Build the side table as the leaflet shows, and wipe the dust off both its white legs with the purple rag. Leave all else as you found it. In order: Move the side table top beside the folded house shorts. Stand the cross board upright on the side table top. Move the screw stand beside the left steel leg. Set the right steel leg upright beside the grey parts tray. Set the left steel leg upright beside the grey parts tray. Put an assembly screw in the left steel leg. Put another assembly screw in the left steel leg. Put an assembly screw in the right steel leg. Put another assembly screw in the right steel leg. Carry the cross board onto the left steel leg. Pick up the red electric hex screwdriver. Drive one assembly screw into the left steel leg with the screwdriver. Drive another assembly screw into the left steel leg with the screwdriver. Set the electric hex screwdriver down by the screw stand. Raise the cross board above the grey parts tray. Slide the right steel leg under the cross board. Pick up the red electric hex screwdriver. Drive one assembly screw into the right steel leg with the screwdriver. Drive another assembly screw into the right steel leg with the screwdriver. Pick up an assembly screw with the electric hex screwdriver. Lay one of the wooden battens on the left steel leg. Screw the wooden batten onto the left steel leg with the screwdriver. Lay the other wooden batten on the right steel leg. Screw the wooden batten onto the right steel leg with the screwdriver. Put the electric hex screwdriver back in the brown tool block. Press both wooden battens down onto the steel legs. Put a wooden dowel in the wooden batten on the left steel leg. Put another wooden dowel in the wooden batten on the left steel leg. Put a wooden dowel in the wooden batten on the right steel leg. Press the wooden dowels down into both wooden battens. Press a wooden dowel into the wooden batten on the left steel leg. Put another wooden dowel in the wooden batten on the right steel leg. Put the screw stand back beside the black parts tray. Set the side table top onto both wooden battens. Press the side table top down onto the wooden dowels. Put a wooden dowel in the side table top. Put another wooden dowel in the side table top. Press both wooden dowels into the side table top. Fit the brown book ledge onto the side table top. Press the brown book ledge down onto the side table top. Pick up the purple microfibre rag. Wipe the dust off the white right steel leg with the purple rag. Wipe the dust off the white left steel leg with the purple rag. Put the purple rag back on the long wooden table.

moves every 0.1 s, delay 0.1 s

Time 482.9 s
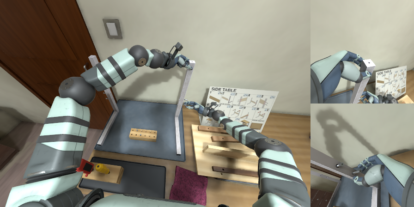C548 R556636368400496499498533594026t513520604i520559605m506559605r492534555e605598280 L544566370587547490488500401019t514478605i521447605m506447605r492464547e441555311 E506548

R515499497
hold
hold
hold
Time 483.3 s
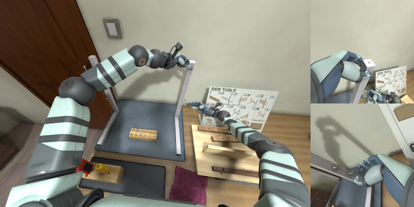C548 R562636368400496499498533594026t513520604i520559605m506559605r492534555e605599279 L543566370587547490488500401019t514478605i521447605m506447605r492464547e441555311 E506548

hold
hold
hold
hold
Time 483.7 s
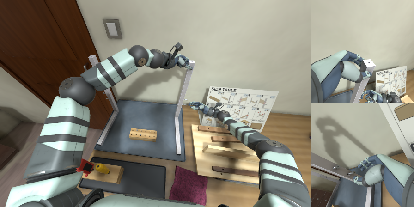C548 R562636368400496499498533594026t513520604i520559605m506559605r492534555e605599279 L543566370587547490489500401019t514478605i521447605m506447605r492464547e441555311 E506548

hold
hold
hold
hold
